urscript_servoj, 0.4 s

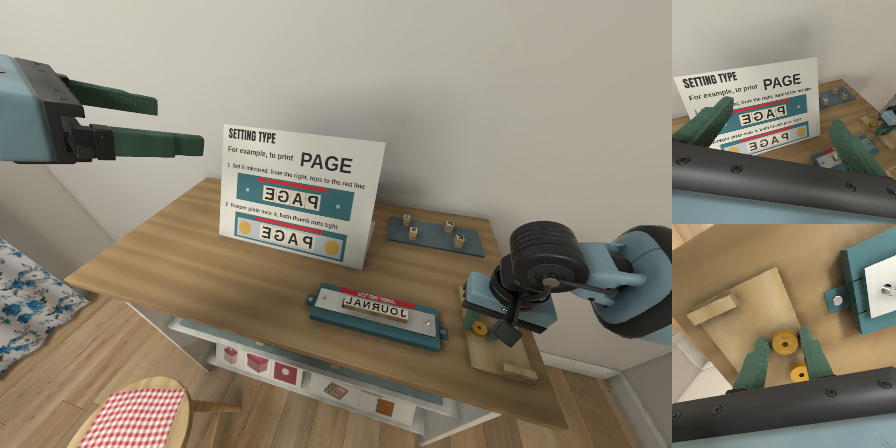R joints 109 62 -85 126 -98 90 -92, 412 -272 841, 0 -3 -100, 40 91 -3, 36. L joints 93 51 -15 132 -104 82 17, 482 206 1190, 74 -56 -36, -65 -75 -17, 110. Torso joints 363. Base. Camera 214 2 1273, 75 2 -66, 2 -100 0
servoj([1.8971, 1.0734, -1.4899, 2.2037, -1.7174, 1.5759, -1.5993]) # right
rq_move(172) # right
servoj([1.6257, 0.8836, -0.2591, 2.3034, -1.8211, 1.4320, 0.3041]) # left
rq_move(0) # left
set_torso([0.363])
set_base([0.000, 0.000, 0.0000])

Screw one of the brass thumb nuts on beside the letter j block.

servoj([1.8962, 1.0757, -1.4880, 2.2033, -1.7148, 1.5732, -1.6020]) # right
rq_move(202) # right
